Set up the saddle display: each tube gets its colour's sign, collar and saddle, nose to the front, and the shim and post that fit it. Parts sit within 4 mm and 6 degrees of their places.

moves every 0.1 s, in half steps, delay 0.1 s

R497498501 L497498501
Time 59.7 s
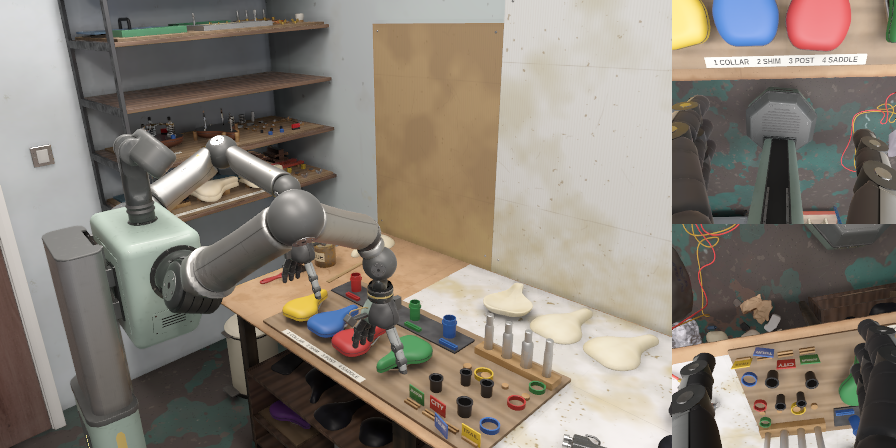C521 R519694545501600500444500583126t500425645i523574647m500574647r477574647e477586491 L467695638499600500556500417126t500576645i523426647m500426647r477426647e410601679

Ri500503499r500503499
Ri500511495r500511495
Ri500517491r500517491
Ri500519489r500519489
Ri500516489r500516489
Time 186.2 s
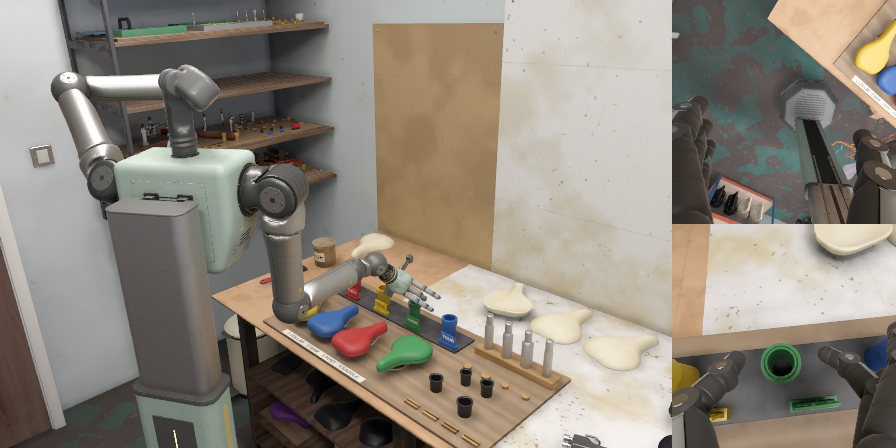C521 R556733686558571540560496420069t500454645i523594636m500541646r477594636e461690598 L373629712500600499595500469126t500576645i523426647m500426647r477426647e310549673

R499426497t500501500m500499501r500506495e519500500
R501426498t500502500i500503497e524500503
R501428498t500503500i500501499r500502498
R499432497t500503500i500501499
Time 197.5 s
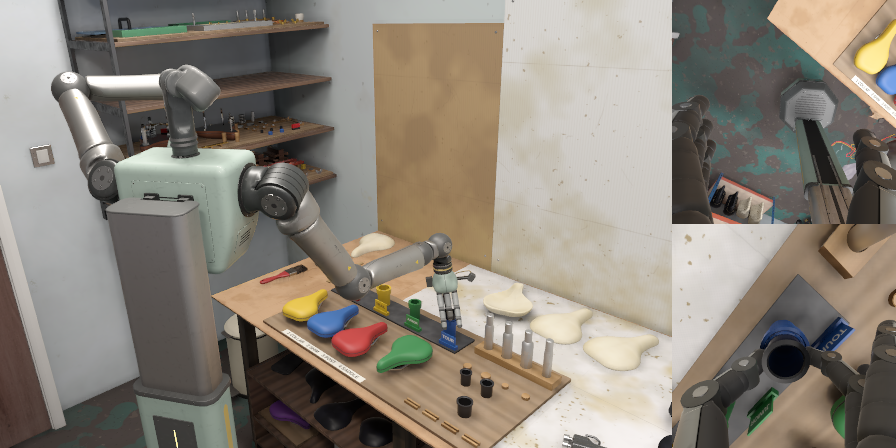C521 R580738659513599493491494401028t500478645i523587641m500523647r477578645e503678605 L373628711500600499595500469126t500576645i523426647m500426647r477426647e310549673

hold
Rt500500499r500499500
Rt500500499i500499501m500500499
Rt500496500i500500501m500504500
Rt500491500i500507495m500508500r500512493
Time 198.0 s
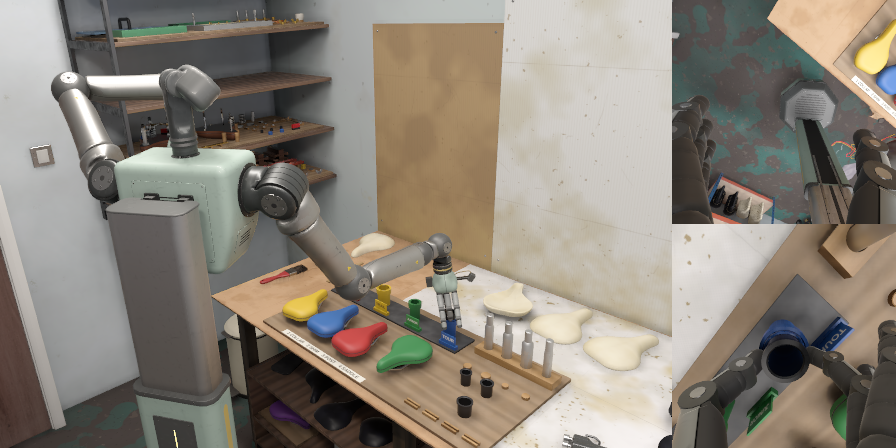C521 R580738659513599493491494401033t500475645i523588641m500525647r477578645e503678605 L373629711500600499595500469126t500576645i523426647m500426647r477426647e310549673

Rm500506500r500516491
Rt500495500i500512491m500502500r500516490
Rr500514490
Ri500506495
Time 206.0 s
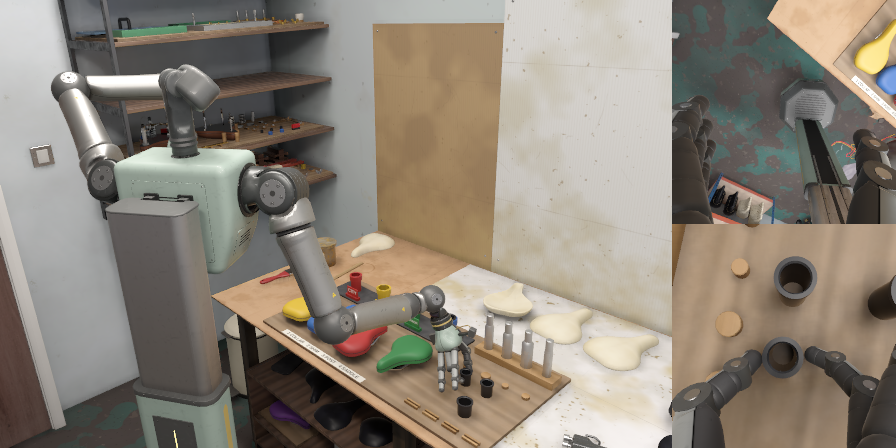C521 R580751598535588469441496419037t500471645i523601631m500526647r477599633e490684562 L373628711500600499595500469126t500576645i523426647m500426647r477426647e310549673

Rt500504500m500495500
Rt500504500m500495500
Rt500504500m500495500
Rt500499500m500499500
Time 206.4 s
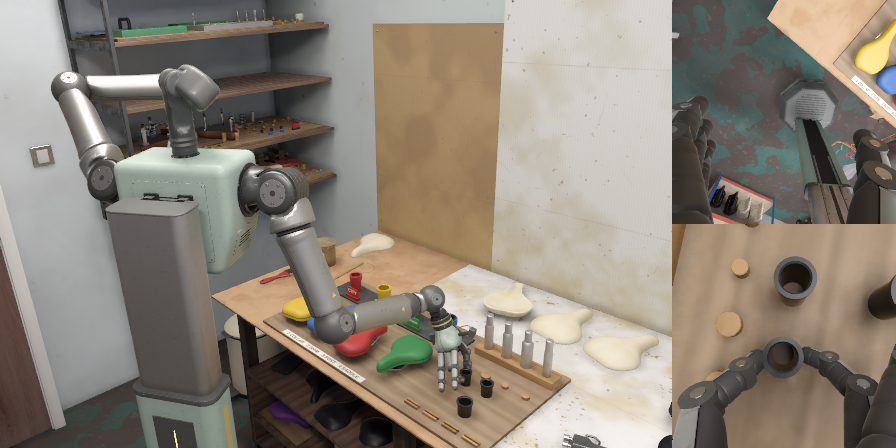C521 R580751598535588469441496419027t500476645i523601631m500521647r477599633e490684562 L373628711500600499595500469126t500576645i523426647m500426647r477426647e310549673

Rt500510497i500500499m500484494r500502498
Rt500520492i500497502m500470485r500499500
Rt500528487i500495504m500461477r500496503
Ri500495504m500463479r500495504
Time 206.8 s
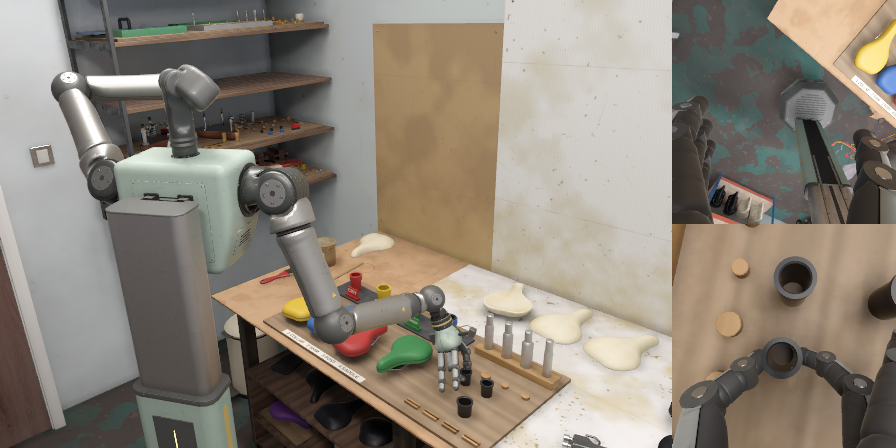C521 R580751598535588469441496419023t500477644i523596635m500518646r477596635e490684562 L373628711500600499595500469126t500576645i523426647m500426647r477426647e310549673

Ri500496503m500462479r500496503
Ri500497502
Rr500498501
hold
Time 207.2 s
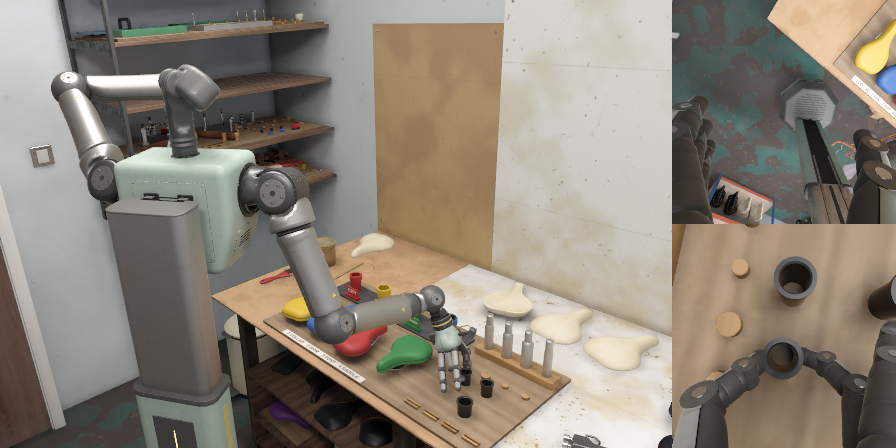C521 R580751598535588469441496419022t500478644i523589640m500518646r477590639e490684562 L373628711500600499595500469126t500576645i523426647m500426647r477426647e310549673

R498496499i500501499r500498501
R498476499r500496502
R499454502500498500500r500495503
R494432515500496500500
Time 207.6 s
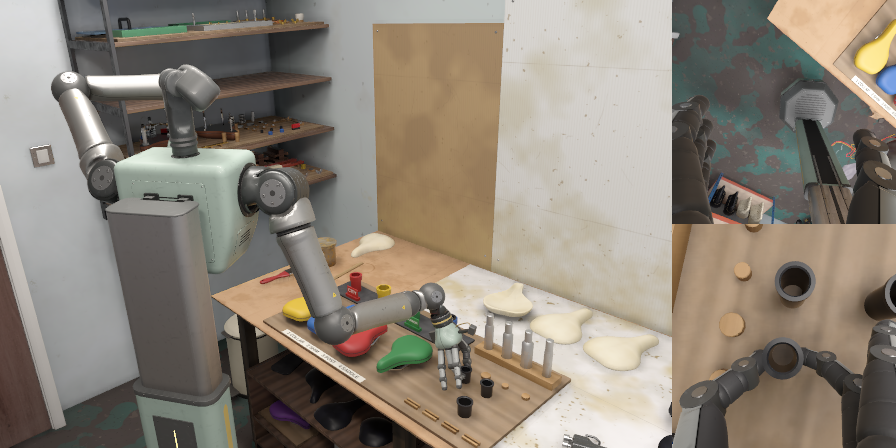C521 R580748598536588470441496419022t500478644i523585642m500518646r477587641e490684562 L373629711500600499595500469126t500576645i523426647m500426647r477426647e310549673

R487422530500494500500r500496502
R483430553500494500500
R478448573500494500500
R475464590500494500500r500497501
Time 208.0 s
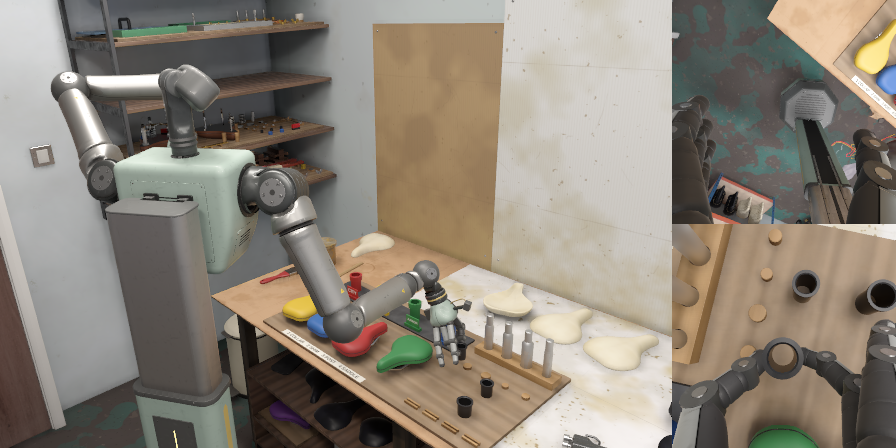C521 R577733607537588471445496416022t500478644i523585643m500518646r477582643e496680558 L373628711500600500595500469126t500576645i523426647m500426647r477426647e310549673

R473480593500494500500
R472490595500492500500r500497501
R472494595502492501500
R472494595502494501500
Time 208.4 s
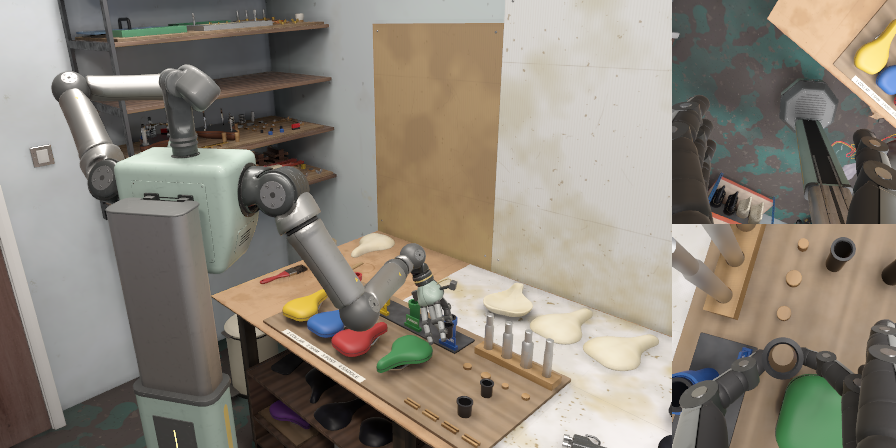C521 R572729626539588472449496414022t500478644i523585643m500518646r477579644e506678565 L373629712500600499595500469126t500576645i523426647m500426647r477426647e310549673

R472494595500494500500
R473494598500494500500
R474494596502492501500
R471494597502492501500
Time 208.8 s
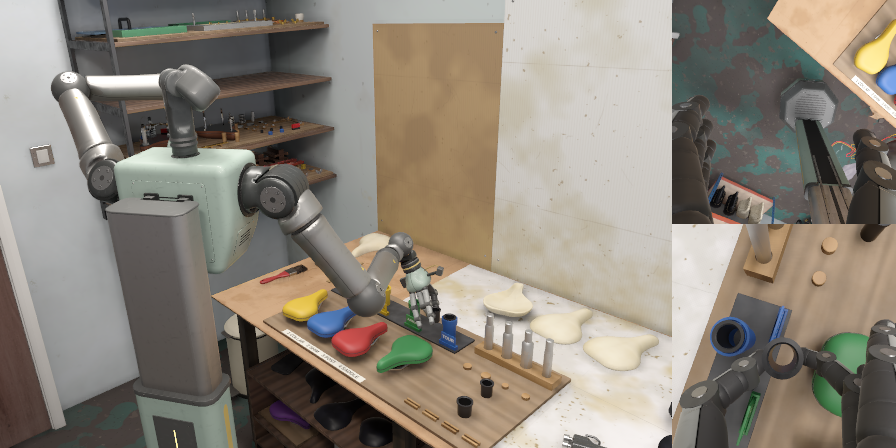C521 R566728650540588474453495412022t500478644i523585643m500518646r477578645e511677580 L373628711500600500595500469126t500576645i523426647m500426647r477426647e310549673

R469496596502494501500e504490588
R472496595503494499500e499488592
R472498595503492499500e489486593
R475502585500492500500
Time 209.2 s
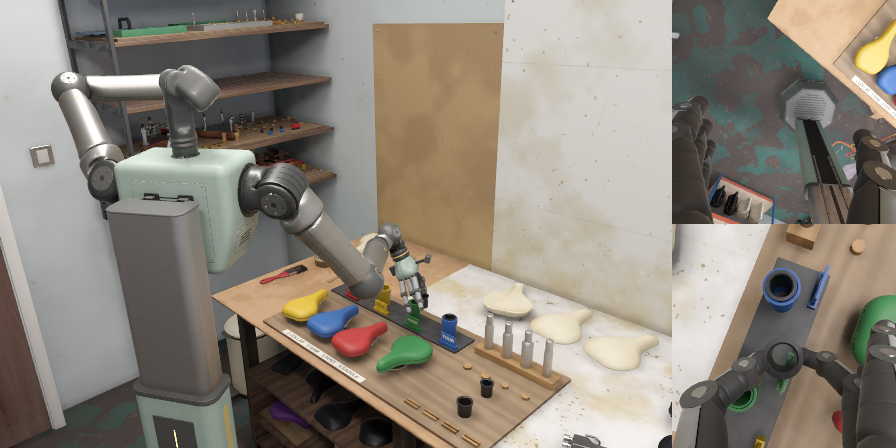C521 R560728672542588477458496409022t500478644i523585643m500518646r477578645e512675599 L373629711500600500595500469126t500576645i523426647m500426647r477426647e310549673

R479504571500494500500
R484508551503494499500
R490512533503494499500
R495508513500496500500
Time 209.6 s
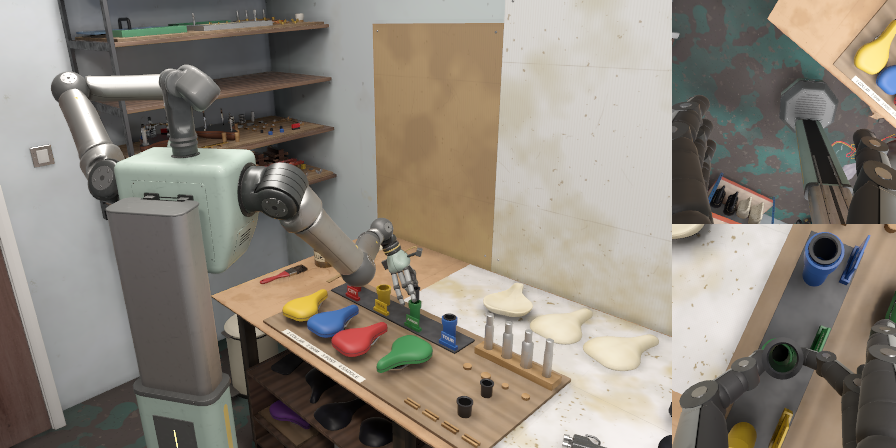C521 R556730686543588479463496407022t500478644i523585643m500518646r477578645e507672614 L373629712500600499595500469126t500576645i523426647m500426647r477426647e310549673

hold
R498498499
hold
hold
R502502497
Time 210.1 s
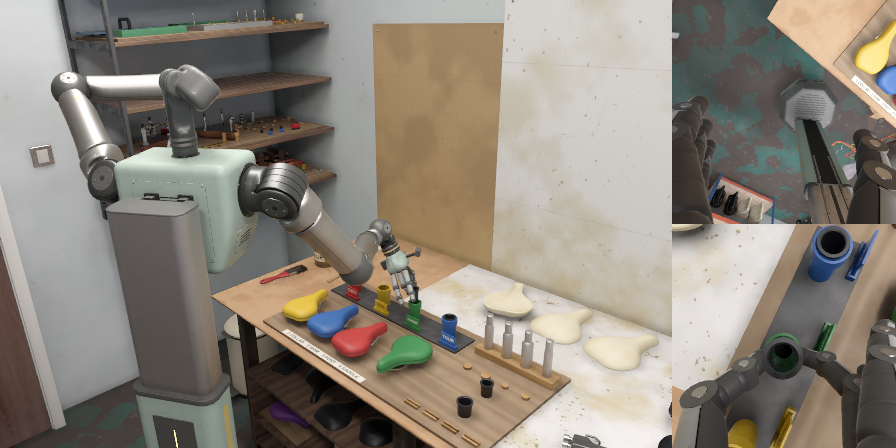C521 R556731687543588479464496407022t500478644i523585643m500518646r477578645e506672616 L373628711500600500595500469126t500576645i523426647m500426647r477426647e310549673

R504506498
R502508497
R501508498
R499510497
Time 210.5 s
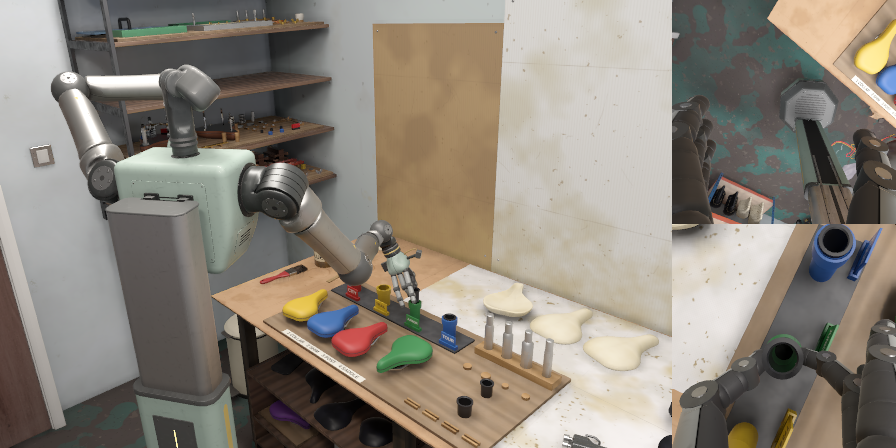C521 R556733687543588480464496407022t500478644i523585643m500518646r477578645e505673616 L373629711500600499595500469126t500576645i523426647m500426647r477426647e310549673

R499508497
R499508497
R499510497
R499510497
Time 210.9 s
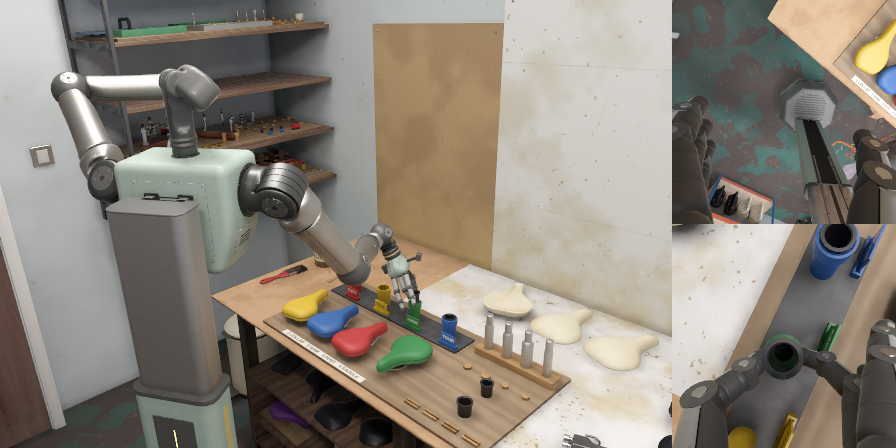C521 R556735687543588480464496407022t500478644i523585643m500518646r477578645e504673617 L373629711500600499595500469126t500576645i523426647m500426647r477426647e310549673

R498510499
R498510499
R499508497
hold
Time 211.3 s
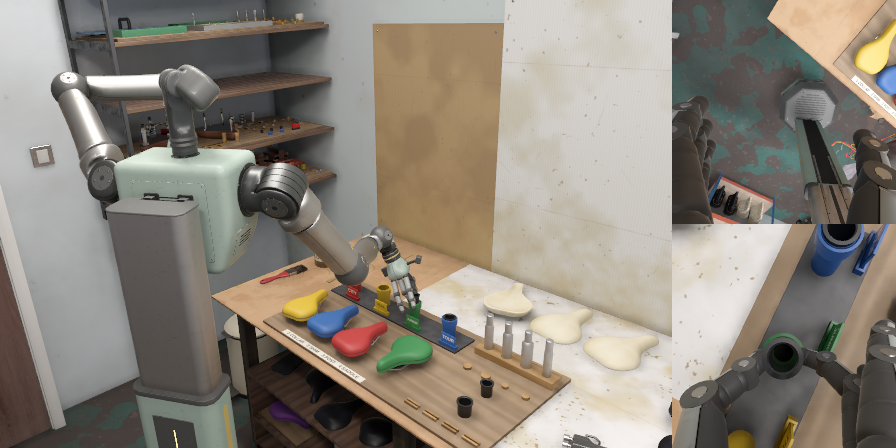C521 R556737687543588479464496407022t500478644i523585643m500518646r477578645e503674617 L373629711500600500595500469126t500576645i523426647m500426647r477426647e310549673

hold
Rt500525489m500464480r500499500
R500498500t500512496i500502499m500481493
Rt500499500i500501500m500499500r500501500
Rm500501500r500501500
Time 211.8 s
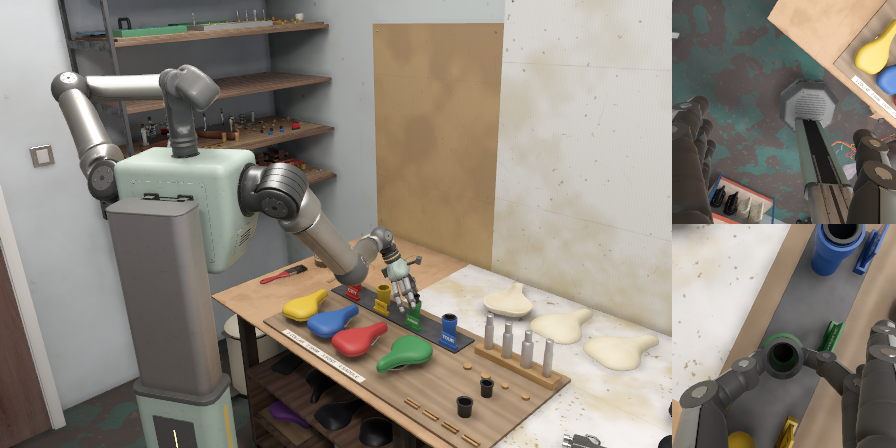C521 R556738687543588479464496407022t500478644i523585643m500518646r477577645e502674618 L373629711500600499595500469126t500576645i523426647m500426647r477426647e310549673

hold
Rt500499500i500499500
Rt500498500i500502499m500501500r500503499
Rt500494500i500503498m500506500r500506497
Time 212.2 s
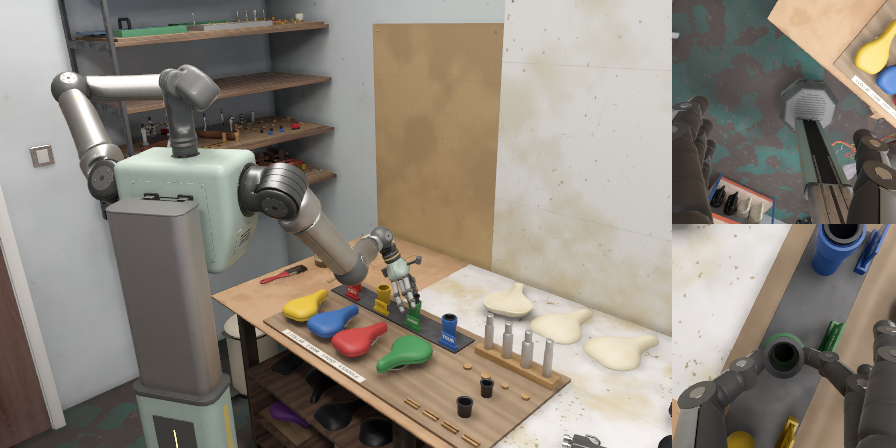C521 R556738687543588479464496407027t500476644i523584643m500521646r477579645e502674618 L373629711500600499595500469126t500576645i523426647m500426647r477426647e310549673

Rt500493501i500511493m500508500r500514492
Rt500495501i500507495m500506500r500514492
Rt500498500i500513490r500513491
Ri500509493r500510492
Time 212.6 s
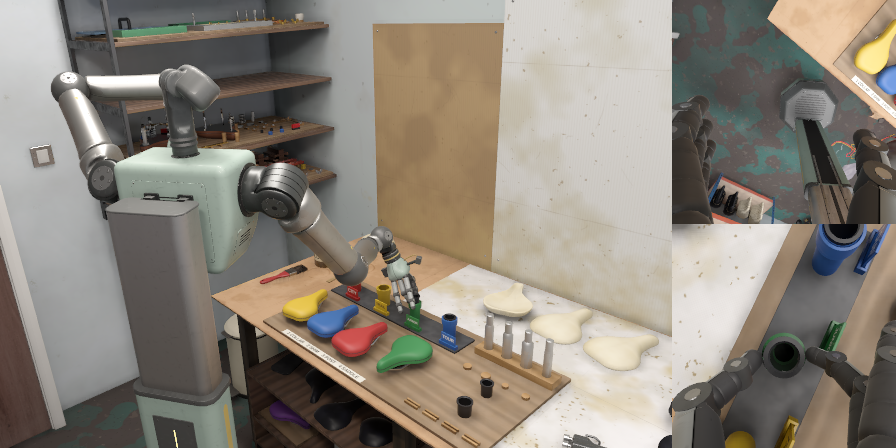C521 R556738687543588480464496407039t500471645i523591639m500528646r477591638e502674618 L373629711500600499595500469126t500576645i523426647m500426647r477426647e310549673

R501498498i500506495r500504496
R501496498i500504497r500506494
R498494499i500504496
R499482497
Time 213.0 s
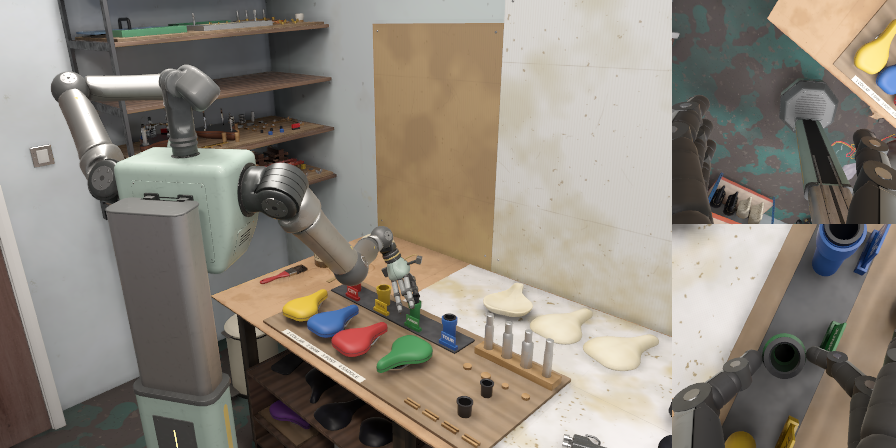C521 R556738688543588480464496407040t500470644i523598633m500528646r477596635e502674618 L373629711500600499595500469126t500576645i523426647m500426647r477426647e310549673

R500466496i500504496r500506495
R500468496
R499484497499500502500r500504496
R499494497r500502498
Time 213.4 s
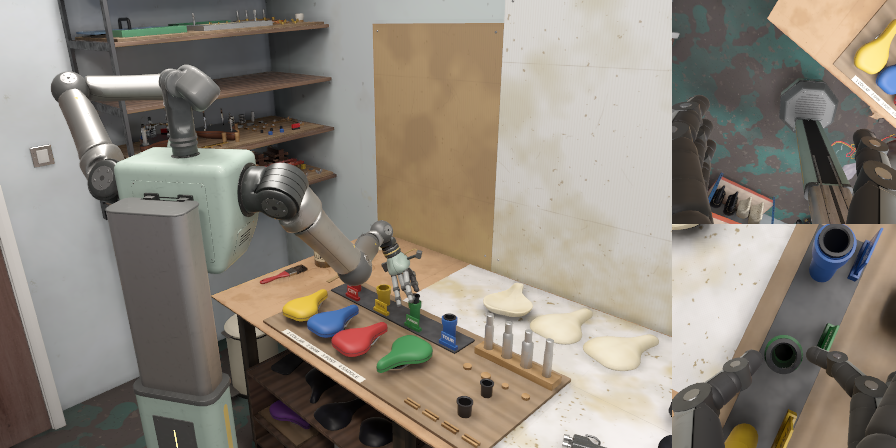C521 R556732687543588480464496407040t500470644i523602629m500528646r477601631e505673616 L373628711500600499595500469126t500576645i523426647m500426647r477426647e310549673

hold
Rt500499500
R499496497t500503500m500497500r500501499
R501492498t500506500m500493500
R501492498t500510500m500490500
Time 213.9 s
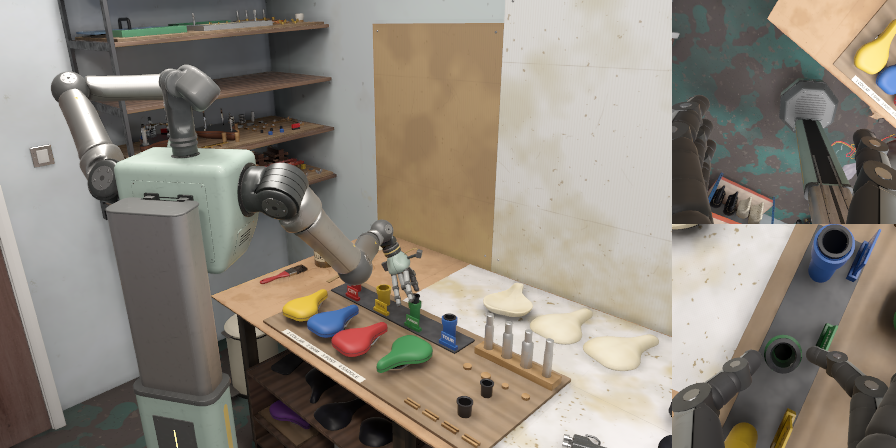C521 R556732687542588479464495407040t500470644i523602629m500528646r477602630e505673617 L373629712500600499595500469126t500576645i523426647m500426647r477426647e310549673

Rt500511500m500489500
Rt500502500i500500501m500496499
R498500499t500511496i500497503m500482493r500496504
Rt500501500i500500501m500498500r500500501
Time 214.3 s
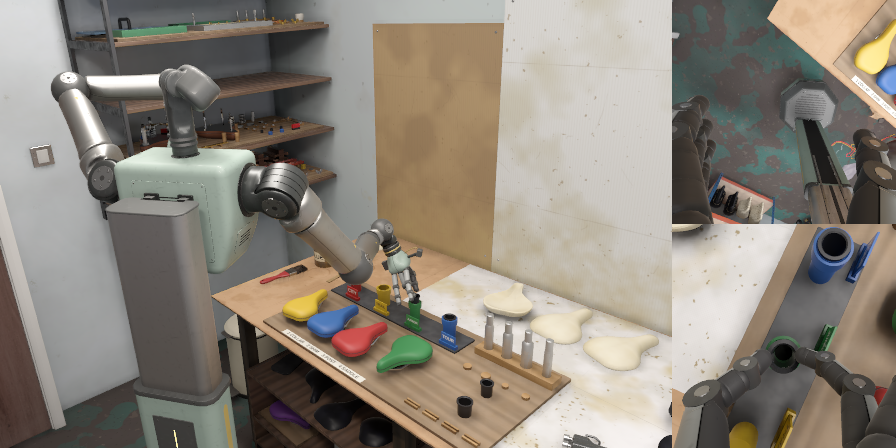C521 R556731687542588479464495407020t500480644i523603629m500517646r477603629e506672616 L373629711500600499595500469126t500576645i523426647m500426647r477426647e310549673

R499500497t500502501m500500502
R499504497t500500502i500501499r500501499
R499512497t500506498i500499501m500490496r500499500
R499518497t500516493i500497503m500475487r500497502
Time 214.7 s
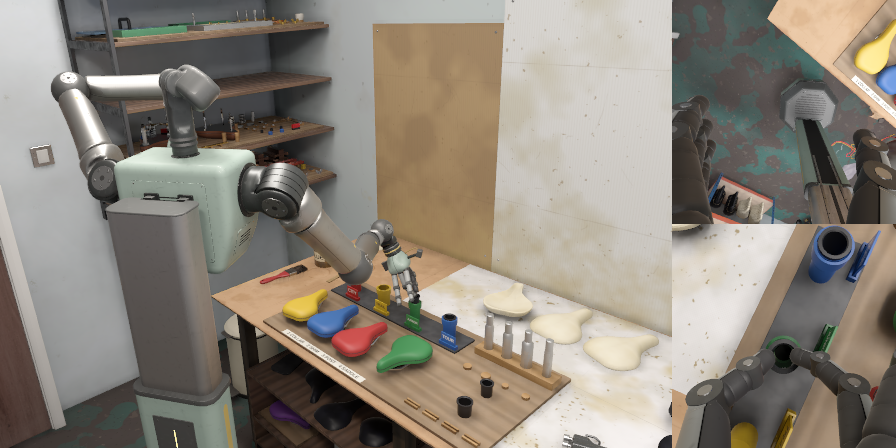C521 R556732687542588479464495407014t500483644i523601630m500514646r477601631e505672617 L373629711500600499595500469126t500576645i523426647m500426647r477426647e310549673

R499520497t500499501i500502498m500501501r500502498
R498522496t500498502m500511505r500502498
R497522494
R499514495
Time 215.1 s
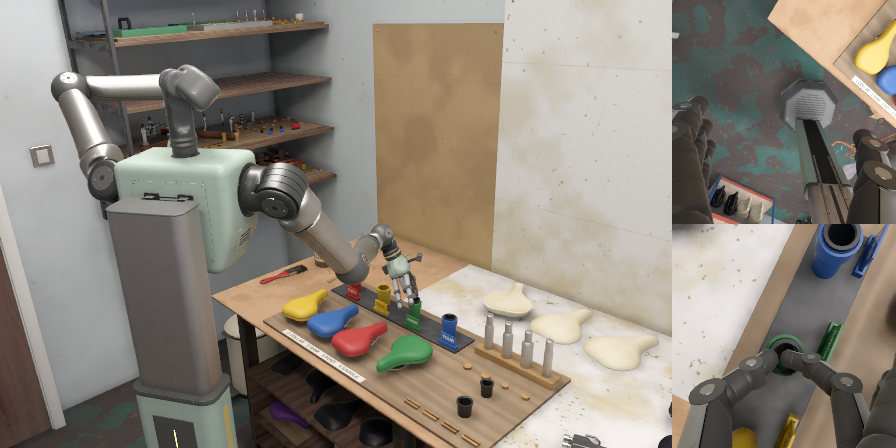C521 R556736688542588479464496407005t500485644i523601630m500508644r477597634e503673618 L373629712500600499595500469126t500576645i523426647m500426647r477426647e310549673

R498506496t500500501
Rm500503501
hold
hold
R499490495t500495501m500507501
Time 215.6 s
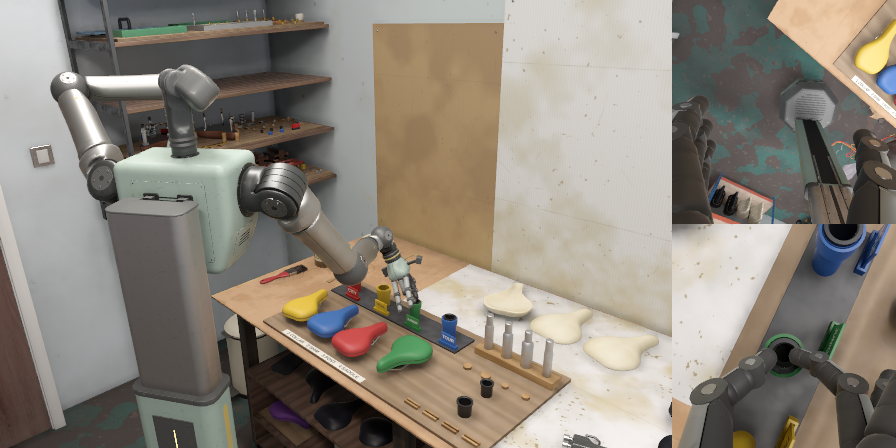C521 R556737687543588480464496407011t500484645i523603629m500513646r477596635e502673618 L373629711500600500595500469126t500576645i523426647m500426647r477426647e310549673

R500466493t500490501m500512501
R505454468502500501500t500488500m500514500
R510466432502500504500t500489499m500511500
R512482405t500490499m500509500
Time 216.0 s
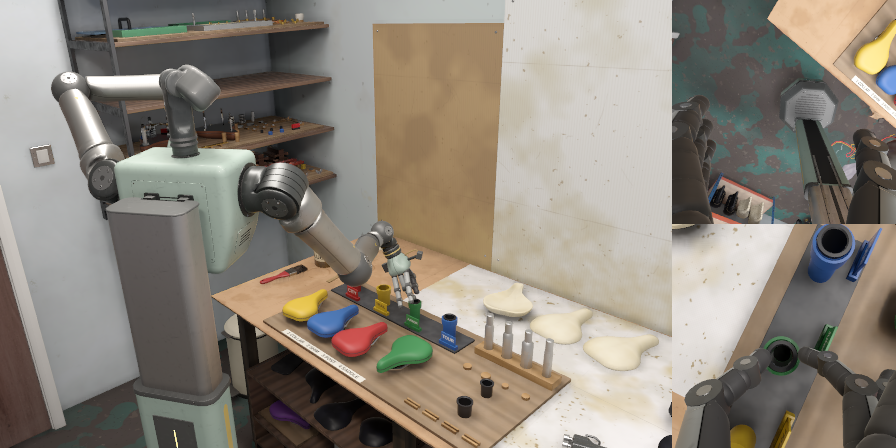C521 R557732685542588480464496407028t500477646i523603629m500523647r477596635e506673614 L373629712500600499595500469126t500576645i523426647m500426647r477426647e310549673

R514490397501500503500t500490499m500509500
R514496397500500504500t500489500m500510500
R514498397500500504500t500488500m500511500
R513500399501500503500
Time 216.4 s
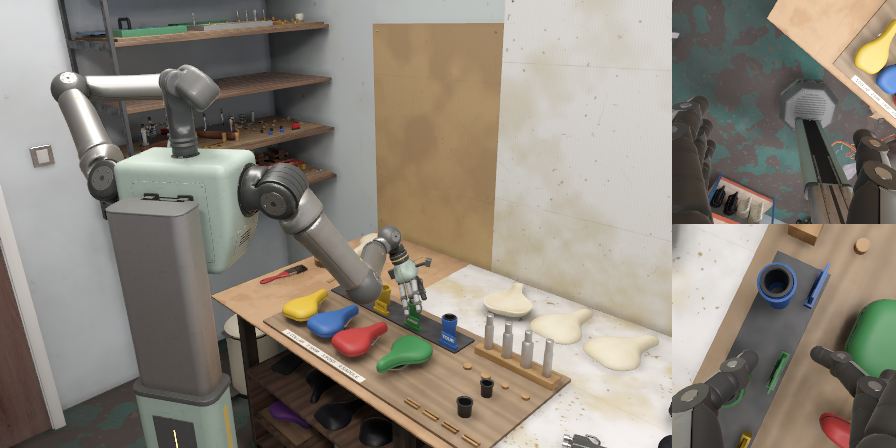C521 R559729666540590481464496407048t500467645i523603629m500532647r477596635e510677593 L373628711500600500595500469126t500576645i523426647m500426647r477426647e310549673

R513500396501500503500
R513498396501502503500
R513498396501502503500
R514498397501500503500
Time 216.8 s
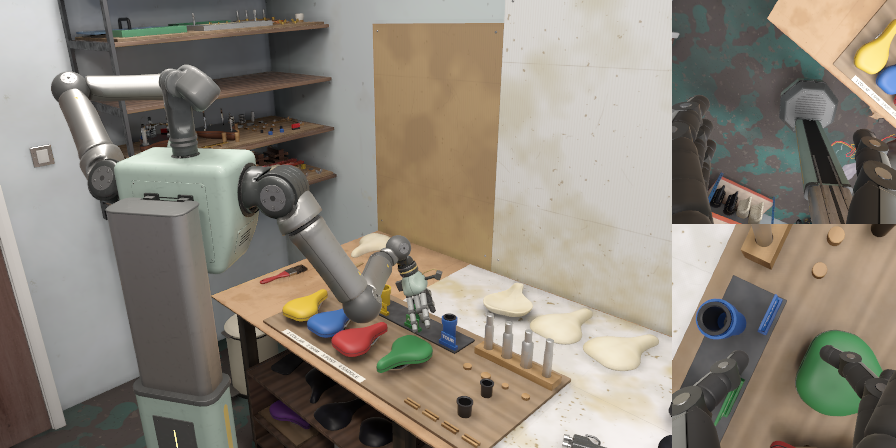C521 R563729641537591482464496407067t500457645i523603629m500541647r477596635e507678573 L373628711500600499595500469126t500576645i523426647m500426647r477426647e310549673

R513500399501500503500
R514500397500500504500
R513498399501500503500
R513498399501500503500
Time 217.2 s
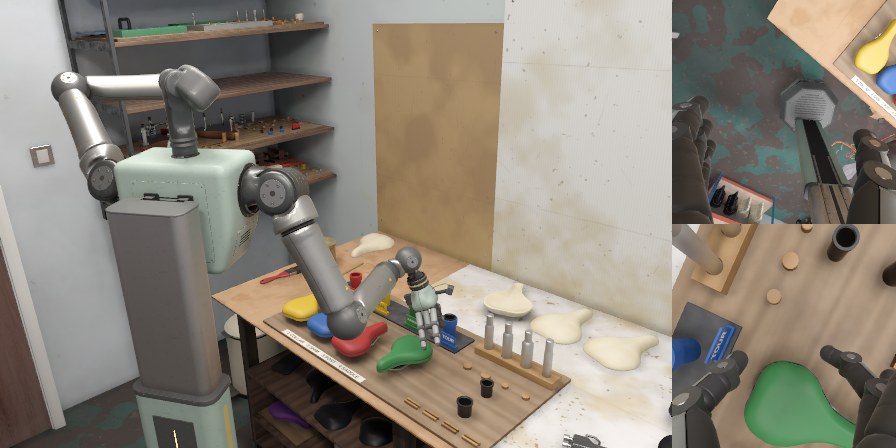C521 R566729618534592484465496406067t500457645i523603629m500542647r477596635e496681560 L373628711500600499595500469126t500576645i523426647m500426647r477426647e310549673

R514498397
R515500400499500502500
R514502397501502503500
R514506397501502503500
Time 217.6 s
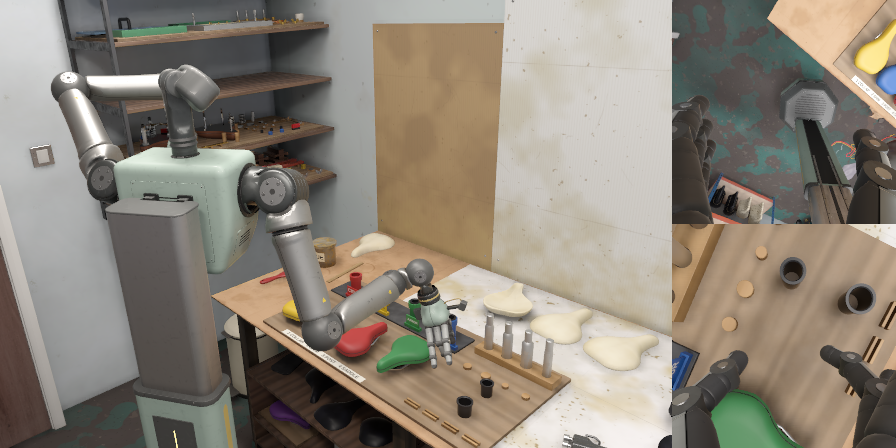C521 R569729596532593485465497406067t500457645i523603629m500542647r477596635e481685557 L373628711500600500595500469126t500576645i523426647m500426647r477426647e310549673

R515512400499500502500
R514520409499500502500
R511530423501500503500
R508536447501500503500
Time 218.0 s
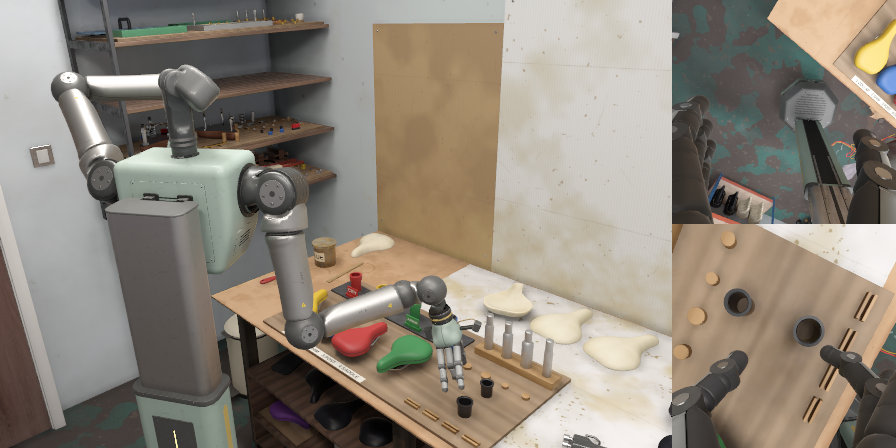C521 R572732574530594486465497406067t500457645i523603629m500542647r477596635e471689568 L373629711500600500595500469126t500576645i523426647m500426647r477426647e310549673

R506536471
R503526488499502502500
hold
hold
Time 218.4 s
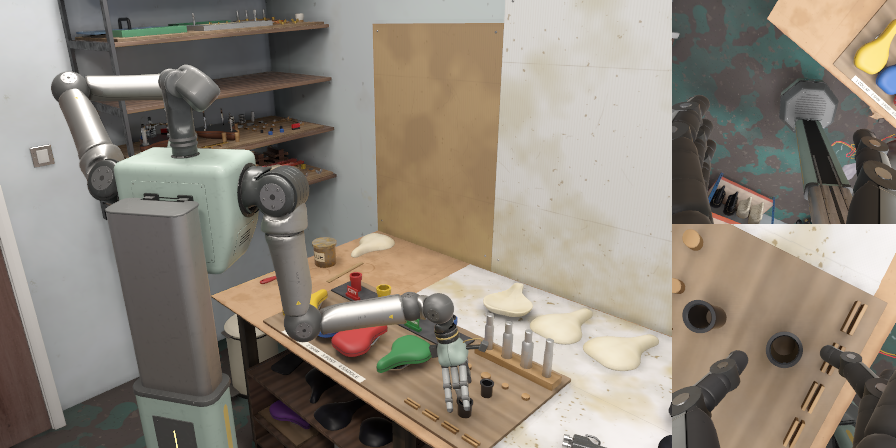C521 R573740566527595486465497406067t500457645i523603629m500542647r477596635e470691577 L373629712500600499595500469126t500576645i523426647m500426647r477426647e310549673

hold
hold
R498516499501498498500t500502500m500498500r500507494
R497532498t500505500m500495500e488502528
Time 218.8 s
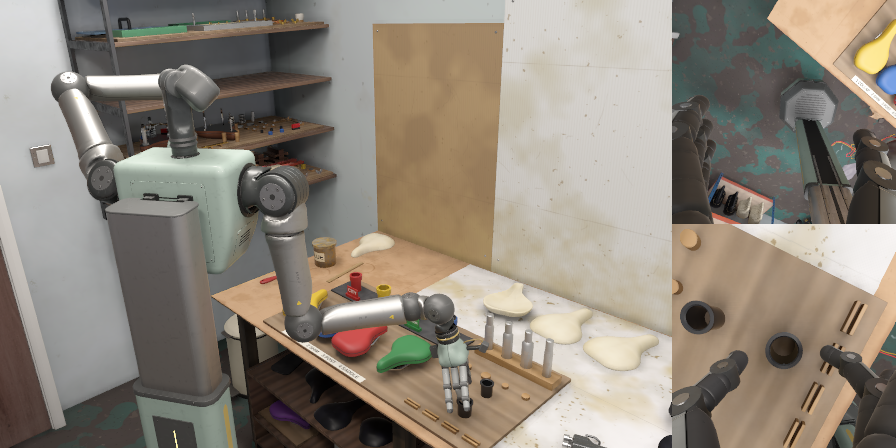C521 R573740566527595486465496407067t500457645i523603629m500542647r477596635e470691577 L373628711500600500595500469126t500576645i523426647m500426647r477426647e310549673

R496538500
R498538499t500505500m500495500
R500530500m500495499
R499522497t500510498i500496504m500484497r500499500
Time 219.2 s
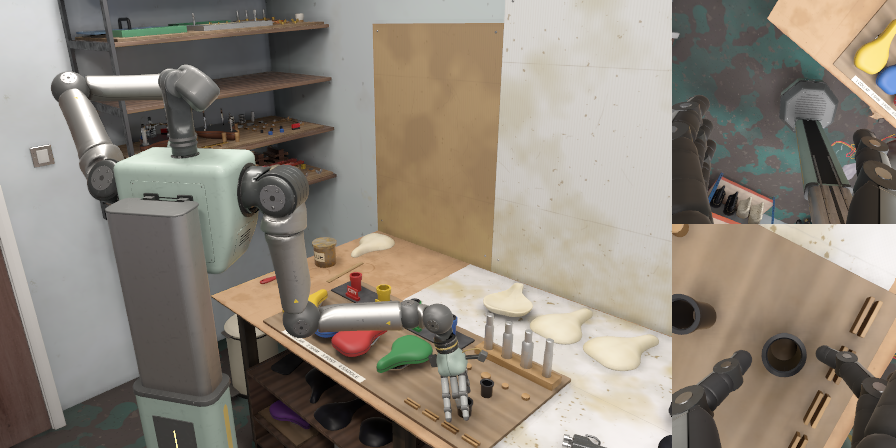C521 R572748567528595487466497406058t500461645i523603629m500537647r477600631e469691583 L373629711500600499595500469126t500576645i523426647m500426647r477426647e310549673

Rt500501500i500499500m500499500r500502498
Rt500499500i500500499r500504496
Rt500498500i500502498r500504496
Rt500499500r500504496
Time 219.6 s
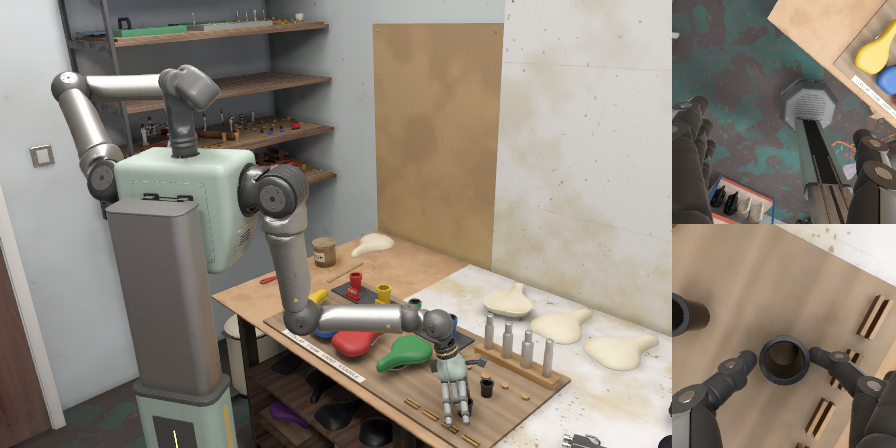C521 R573751566528595487466497406049t500465645i523601630m500531646r477599632e469691585 L373629711500600499595500469126t500576645i523426647m500426647r477426647e310549673

R498500499t500502500m500498500
Rt500505500m500495500r500504496
hold
Rt500505500m500495500
Rt500505500m500495500
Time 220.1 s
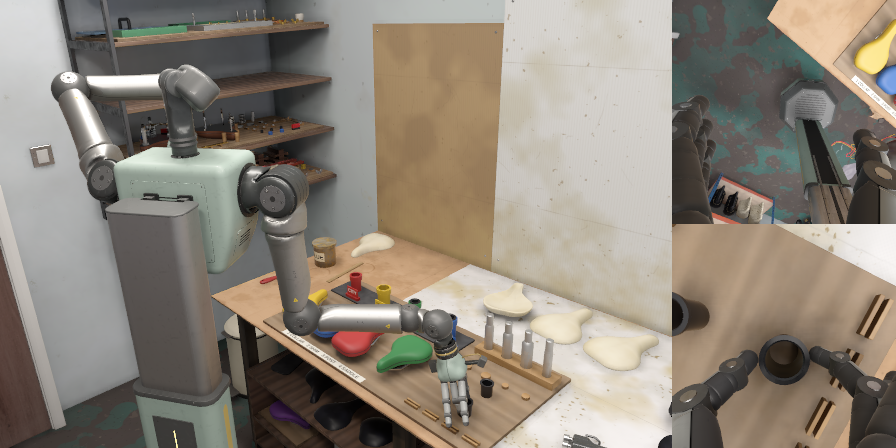C521 R572751567528595487465497406047t500466645i523603629m500531647r477599633e469691585 L373628711500600499595500469126t500576645i523426647m500426647r477426647e310549673

Rt500505500m500495500
Rt500505500m500495500
Rt500505500m500495500
Rt500505499i500499501m500492498r500504497
